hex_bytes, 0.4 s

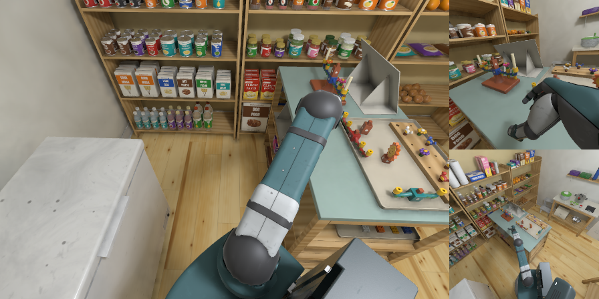R 443 637 808, -17 65 74, 98 0 22, 36, tips 15 12 125, 15 81 126, 6 44 74. Base. Head -40 49. Camera 776, 0 75 66, 100 0 0

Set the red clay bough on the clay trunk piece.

5D6BED6E67067E48D0A12800800800800800800800800800800800800800800
